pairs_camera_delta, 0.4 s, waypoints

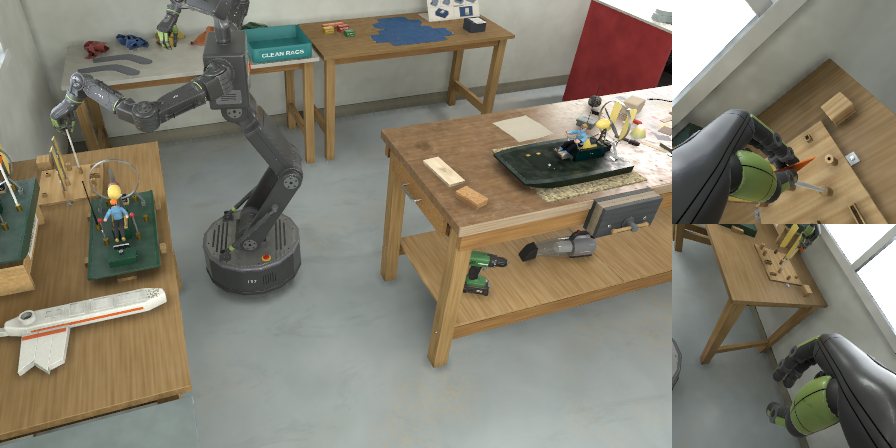R -784 -852 2565, -1 79 62, -48 54 -69, 24, tips 15 28 124, 24 66 125, 6 66 125, -10 40 66, -22 39 60. L -1051 -366 2106, -2 79 61, 95 -18 25, 0, tips 15 -39 124, 24 -51 126, 7 -52 125, -10 -40 64, -21 -39 58. Base. Camera 1231, 1 -78 -62

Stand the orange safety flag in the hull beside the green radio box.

R: position x=+0 y=+0 z=-1 rotation rx=-0.2 ry=-0.1 rz=+0.1 grip=+1 thumb thumb_x=+0 thumb_y=+0 thumb_z=+0 ring ring_x=+0 ring_y=+0 ring_z=+0 little little_x=+0 little_y=+0 little_z=+0 | L: position x=+0 y=-19 z=-15 rotation rx=+0.7 ry=-0.3 rz=-0.4 thumb thumb_x=+2 thumb_y=-13 thumb_z=-4 index index_x=-2 index_y=+7 index_z=-2 middle middle_x=-1 middle_y=+7 middle_z=-3 ring ring_x=+0 ring_y=+0 ring_z=-5 little little_x=+1 little_y=+0 little_z=-4 | base forward=+0 left=+0 turn_left=+0.0
